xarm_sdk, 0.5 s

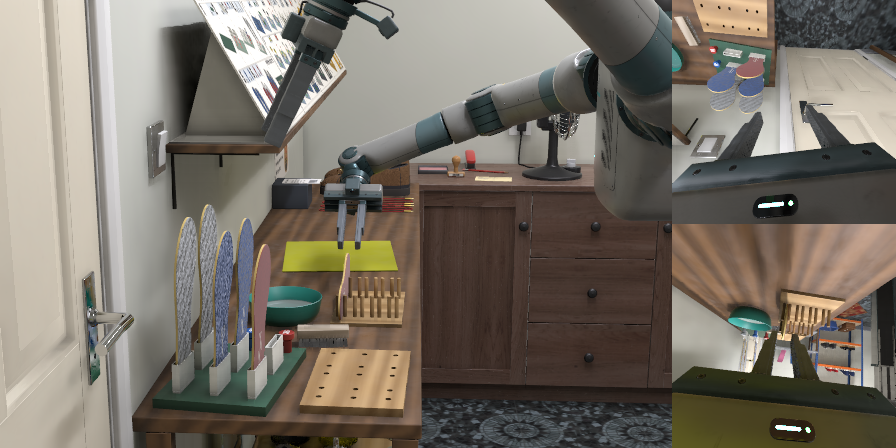R 576 -445 922, 2 86 -51, -100 2 0, 25. L 635 279 1258, 43 4 -90, -18 98 -4, 81. Base. Camera 440 1682 1446, 8 -97 -22, -100 -8 -1
right.set_servo_cartesian([576.2, -444.8, 921.5, -179.9, 59.3, -90.9])
right.set_gripper_position(167)
left.set_servo_cartesian([634.6, 279.0, 1258.4, -177.3, 25.2, -168.6])
left.set_gripper_position(537)
base.move(0.0, 0.0, 0.0)

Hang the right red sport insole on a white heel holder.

right.set_servo_cartesian([577.2, -415.4, 898.5, -180.8, 59.8, -91.7])
right.set_gripper_position(124)
left.set_servo_cartesian([634.5, 279.0, 1258.5, -177.3, 25.2, -168.6])
